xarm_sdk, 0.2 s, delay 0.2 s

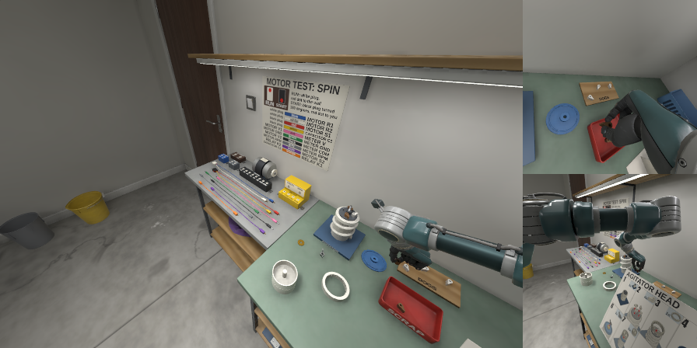R 448 -452 149, 1 0 -100, -3 -100 0, 1, tips 15 35 124, 16 58 125, 6 45 65, -10 41 58, -22 41 53. Base. Head 0 35. Camera 141 -6 710, 82 0 -58, 0 -100 0
arm.set_servo_cartesian([448.0, -452.0, 148.8, 179.8, -0.3, -1.6])
arm.set_gripper_position(8)
arm.move_thumb(15.5, 35.3, 124.2)
arm.move_index(16.2, 57.7, 125.5)
arm.move_middle(6.5, 44.7, 65.4)
arm.move_ring(-10.4, 41.3, 58.1)
arm.move_little(-21.8, 41.0, 52.5)
base.move(0.0, 0.0, 0.0)
head.move(0.1, 35.0)

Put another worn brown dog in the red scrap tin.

arm.set_servo_cartesian([385.6, -484.3, 90.2, 179.8, 0.2, -27.4])
arm.set_gripper_position(0)
arm.move_thumb(16.2, 41.4, 122.4)
arm.move_index(17.0, 50.8, 123.8)
arm.move_ring(-10.5, 41.5, 58.0)
arm.move_little(-21.2, 40.2, 53.0)
